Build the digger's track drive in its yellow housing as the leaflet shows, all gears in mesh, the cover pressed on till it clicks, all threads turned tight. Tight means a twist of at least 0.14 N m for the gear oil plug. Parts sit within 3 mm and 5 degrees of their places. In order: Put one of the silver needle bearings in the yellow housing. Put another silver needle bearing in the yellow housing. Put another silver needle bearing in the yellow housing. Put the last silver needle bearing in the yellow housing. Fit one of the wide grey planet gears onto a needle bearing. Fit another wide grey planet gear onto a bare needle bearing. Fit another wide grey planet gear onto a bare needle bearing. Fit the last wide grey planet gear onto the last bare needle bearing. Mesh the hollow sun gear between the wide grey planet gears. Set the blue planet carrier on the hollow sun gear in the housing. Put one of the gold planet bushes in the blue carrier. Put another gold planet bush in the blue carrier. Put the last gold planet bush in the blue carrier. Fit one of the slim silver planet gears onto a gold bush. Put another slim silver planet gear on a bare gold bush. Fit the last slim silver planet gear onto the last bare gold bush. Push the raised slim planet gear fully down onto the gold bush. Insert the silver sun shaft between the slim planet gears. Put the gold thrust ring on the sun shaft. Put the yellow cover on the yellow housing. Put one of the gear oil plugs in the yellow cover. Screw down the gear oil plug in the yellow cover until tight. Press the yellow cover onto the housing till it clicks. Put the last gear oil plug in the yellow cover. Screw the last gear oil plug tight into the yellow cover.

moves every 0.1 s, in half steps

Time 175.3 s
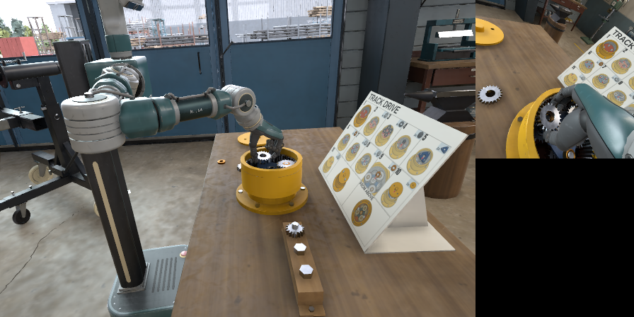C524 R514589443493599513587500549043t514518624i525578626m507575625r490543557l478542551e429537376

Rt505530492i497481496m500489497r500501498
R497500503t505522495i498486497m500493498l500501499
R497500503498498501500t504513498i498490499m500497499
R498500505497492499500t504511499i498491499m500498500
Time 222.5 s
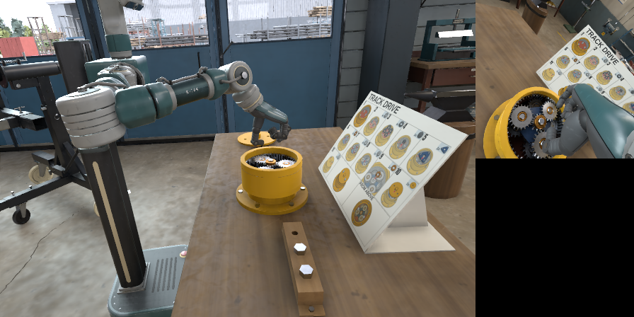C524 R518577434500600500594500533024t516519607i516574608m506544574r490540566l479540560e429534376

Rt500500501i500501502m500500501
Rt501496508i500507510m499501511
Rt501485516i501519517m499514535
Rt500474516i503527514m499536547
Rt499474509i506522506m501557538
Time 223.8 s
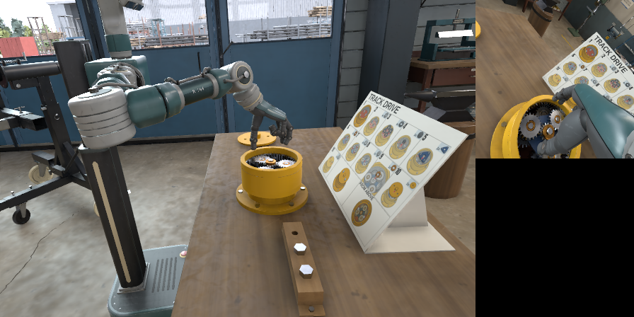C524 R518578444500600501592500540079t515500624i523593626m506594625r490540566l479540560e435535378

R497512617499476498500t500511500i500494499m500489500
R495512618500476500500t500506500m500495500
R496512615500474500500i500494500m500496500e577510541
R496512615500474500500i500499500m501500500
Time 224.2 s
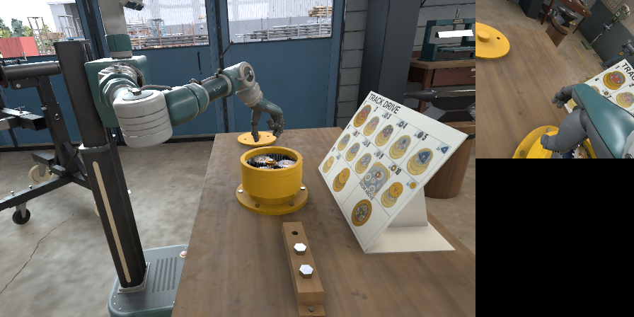C524 R517581468500600500583500555062t515510624i523587625m506585625r490540566l479540560e452538385

R497514617499474498500t500510499i500496500m500495499r500500499l500500499
R495516618500472500500t500501500i500497500m500499500r500499500l500499500
R495516618500472500500t501508500i500494500m500495500r500500499l500500499
R496516615500472500500t500495500i500499500m500501500r500500501l500500501
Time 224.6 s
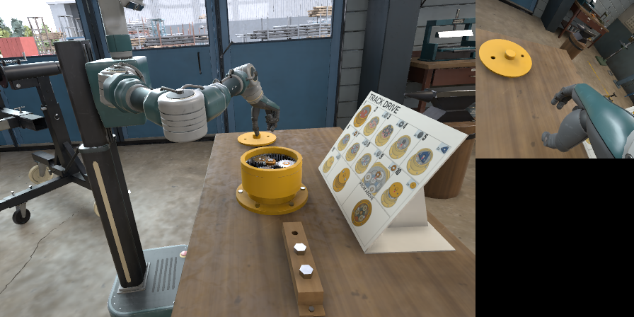C524 R517584493499600500571500570054t515514624i523583625m506582625r490540566l479539559e469542399

R494516616500472500500t500496500m500501500e564512577
R494516616502472499500e559508579
R494518616502472499500
R496522615502474499500
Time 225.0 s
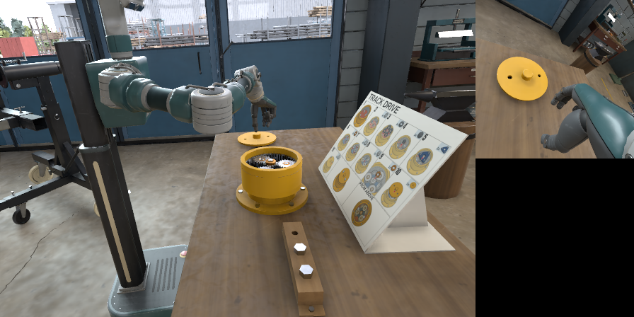C524 R516588517499600500555500583057t515511624i523583625m506583625r490540566l478539560e482544416

R496524615500474500500
R495526613499476498500
R496528611501476497500e528516599
R496532605502478499500e520518596
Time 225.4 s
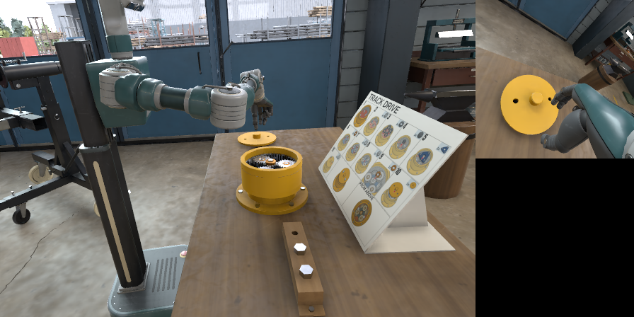C524 R516593540500600500539501592058t515510624i523583625m506583625r490540566l478539560e490548437

R497538582502484499500e511520576
R496540556502488499500
R499524527
hold
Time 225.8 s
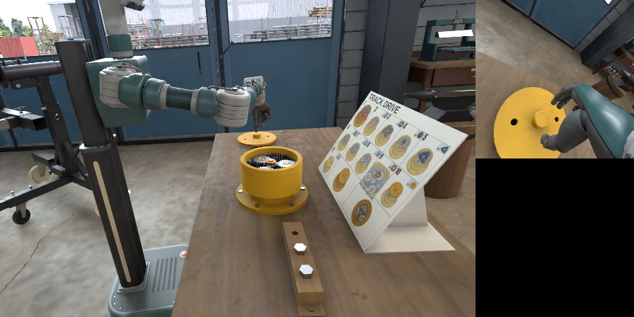C524 R515601553499600500530500595058t515510624i523583625m506583625r490540566l478539560e491551449

hold
hold
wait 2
R498500501
R498502501
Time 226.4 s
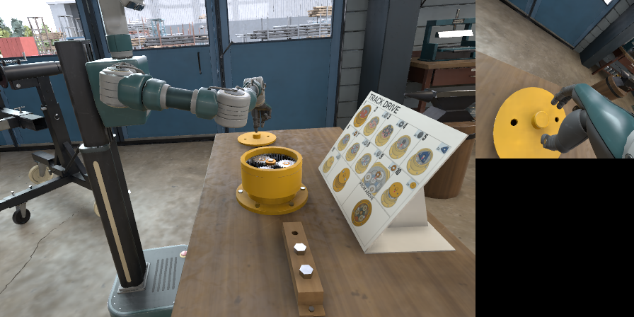C524 R515601553500600501531500595058t515510624i523583625m506583625r490540566l478539560e491552449

hold
hold
hold
R488516503500498500500t500504500i500499500m500499500r500500499l500500499
R478532505t501511500i500495500m500496500r500500498l500500498
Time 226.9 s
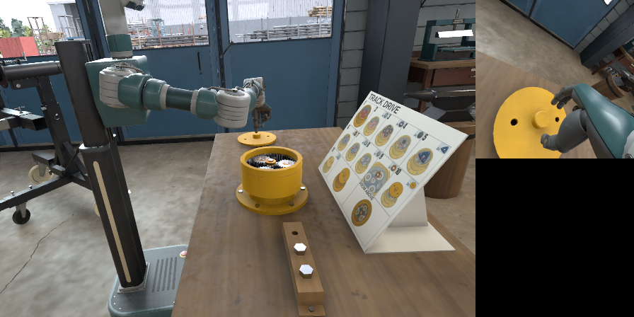C524 R515602553500600501530499595057t515511624i523583625m506583625r490540566l478539560e491552449

R483540505t500505500i500498500m500498500r500500499l500500499
R493534503t500498500r500500501l501500500
R496522502i500502500m500501500r500500501
hold
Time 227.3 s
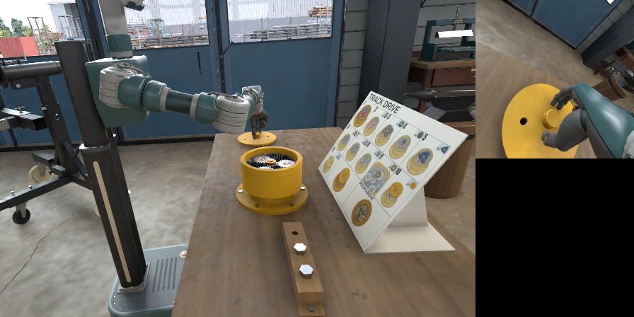C524 R513609554499600501530500595052t515514624i523581625m506581625r490540566l479539559e490556449

hold
Rt500503500i500497500m500497500
Rt500509500i500491500m500492500
Rt500513500i500488500m500488500
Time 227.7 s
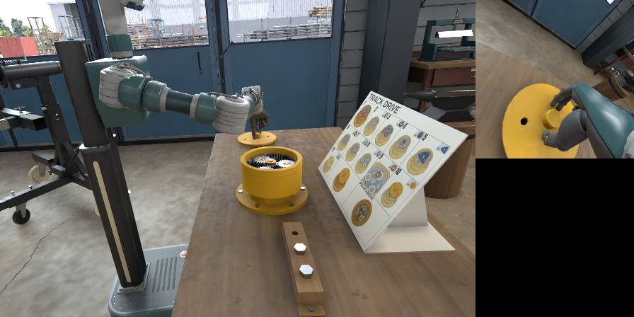C524 R513609554500600501530499595044t515517624i523576625m506576625r490540566l479539559e490556449

Rt500511500i500488500m500488500
Rt500503500i500499500m500496500
Rt501513497i499494499m500494498r500500499l500500499
Rt503532488i498485495m500485494r500500497l500500498
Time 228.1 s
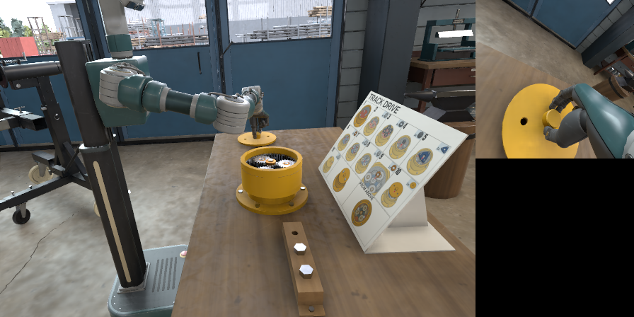C524 R513609554500600501530500595030t515525624i523569625m506570625r490540565l479539559e490556449

Rt506547476i497475491m499477489l500500497
R498494501t506546476m499476489r500500497
R499472498499504498500t505542480i498477492m499477490r500500497l501500498
R499444492499512498500t504538483i498478493m500479491r500500497l501501498
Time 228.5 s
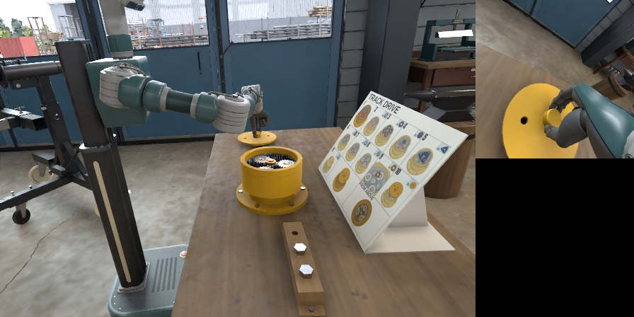C524 R513606553500600500532500595027t515527624i524568625m506569625r490540562l479539556e490556448

R498418470500524500500t505542479i498476492m499476490r500500497l501501498
R500408445500532500500t505543478r500500497l500500498e502450449
R501418423499538498500t505540482i497479493m499478491l500500498e495454434
R502432414499540498500t504536485i497481494m501481492r500501497l500500498e488462429
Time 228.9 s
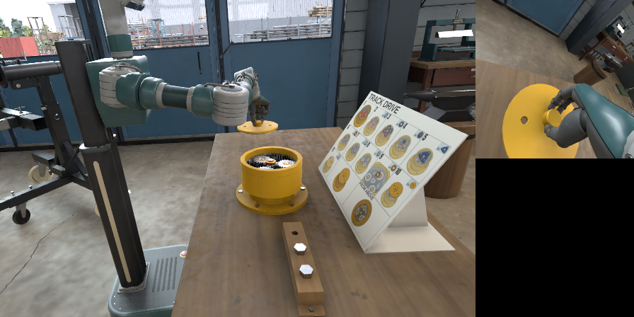C524 R513590540500600501553499585026t515527624i525567625m505569625r490540559l479540553e490547439

R501448412498540501500t503531488i496484495m501484493l500501498e483476431
R503452411500540500500t502528490i497486496m501485494e479476433
R501460412500540500500t502525492i497487496m500487495r499501499e476480436
R501464412498540501500t501523492i497488496m501487495l500501499e475478437
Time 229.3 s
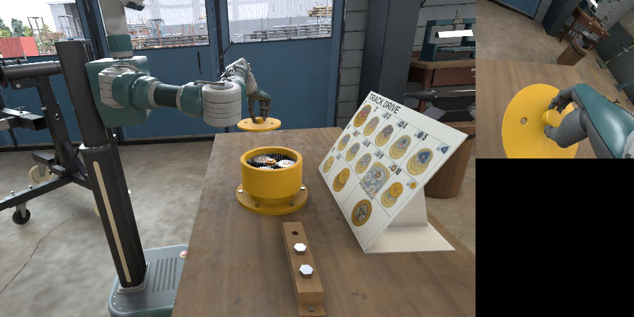C524 R514582522500600501575499566027t515526624i525567625m505569625r490541557l479541551e486542424

R502466414498538501500t501522493m501488495r499502499e472480442
R502470414498538501500t501523492e470482441
R502472414497540499500t503531488i497484495m500484493e468484442
R500474415497540499500t504536485i497482494m500481492e467486449
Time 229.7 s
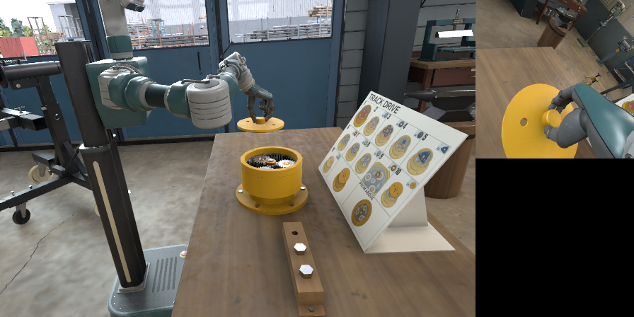C524 R515576503500600501591500542027t515526624i524568625m506569625r490543556l478542551e479539412

R500474415500540500500t505542480i497478492m499478490e464486452
R500478415500540500500t505543479e462488449
R501482412498540501500e459490452
R503478411498538501500t505539481i496479492
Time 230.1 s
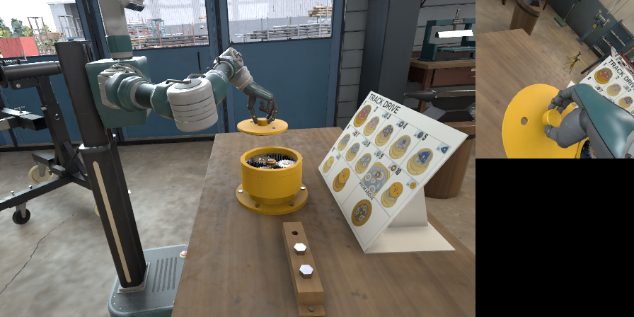C524 R516572485500600501599500515026t515527624i525567625m504569625r490543556l478542551e471537401

R503480411498538501500t504536484i496481493m501480491
R500486410498540501500t503532487i497482494m501482492
R501484408499540498500t503530489i497484495m501483493
R500486406499540498500t503528489m501484493
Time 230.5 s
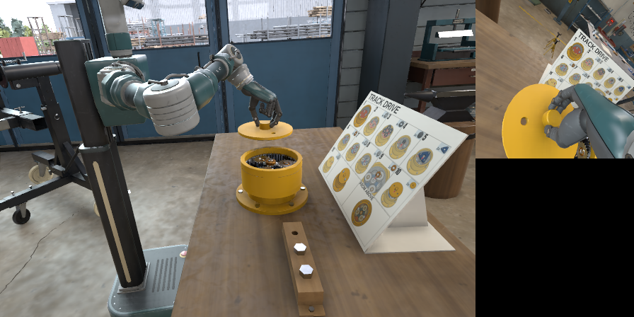C524 R517570465501600501599500486027t515526624i524568625m505569625r490543556l478542551e462535392

R501490402498540501500t502527491i497485496m501485494
R501494397498540501500t502527491i498486496
R502500394500538500500i498485496
R502508401500534500500t503528490
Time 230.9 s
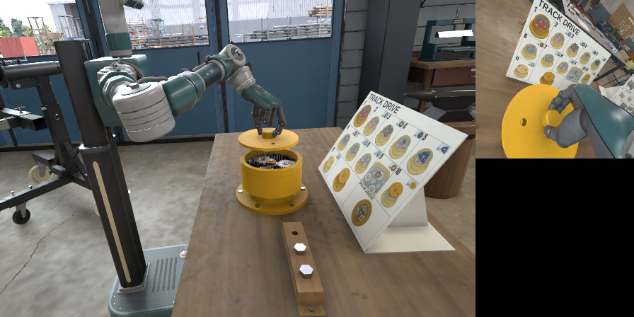C524 R517571443500600501591500459027t515526624i524567625m506569625r490543556l478542551e450535385

R501520428498526501500
R499530459498518501500t503530489i497485495
R498522486t503532488i497483494m500483493
Rt503533487
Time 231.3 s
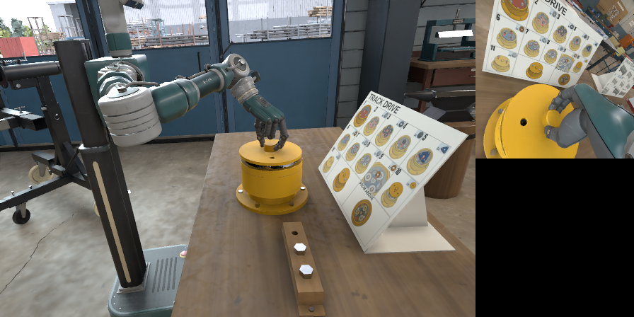C524 R518576435500600501586501450027t515526624i524567625m506569625r490543556l478542551e444536382

R497494503499500498500
Rt504534486m500482492
Ri497482494
hold
hold
